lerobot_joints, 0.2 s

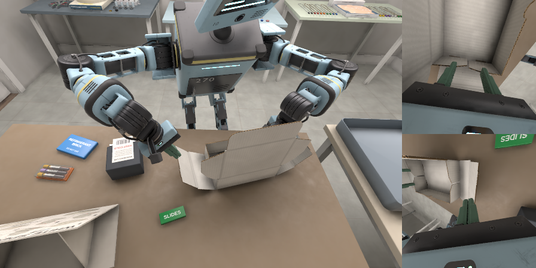R joints 144 56 -105 98 124 -75 19, 525 -246 152, -3 45 -89, 30 -85 -44, 0. L joints 127 33 -90 100 95 -88 -24, 518 120 84, 0 -7 -100, -100 2 0, 56. Torso joints 308. Base. Camera 888 -257 667, -63 16 -76, 21 98 3
{"right_j1.pos": 144.2, "right_j2.pos": 56.4, "right_j3.pos": -105.5, "right_j4.pos": 97.6, "right_j5.pos": 123.6, "right_j6.pos": -75.0, "right_j7.pos": 19.0, "right_grip.pos": 0, "left_j1.pos": 127.2, "left_j2.pos": 33.0, "left_j3.pos": -90.0, "left_j4.pos": 100.4, "left_j5.pos": 95.3, "left_j6.pos": -87.6, "left_j7.pos": -23.8, "left_grip.pos": 51, "t1.pos": 308.3, "forward.pos": 0.0, "left.pos": 0.0, "turn_left.pos": 0.0}

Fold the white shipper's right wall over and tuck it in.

{"right_j1.pos": 137.8, "right_j2.pos": 59.6, "right_j3.pos": -105.5, "right_j4.pos": 93.5, "right_j5.pos": 127.1, "right_j6.pos": -71.0, "right_j7.pos": 19.5, "right_grip.pos": 0, "left_j1.pos": 126.5, "left_j2.pos": 32.9, "left_j3.pos": -90.7, "left_j4.pos": 100.2, "left_j5.pos": 94.3, "left_j6.pos": -87.0, "left_j7.pos": -23.9, "left_grip.pos": 51, "t1.pos": 308.0, "forward.pos": -0.1, "left.pos": -0.1, "turn_left.pos": 0.0}
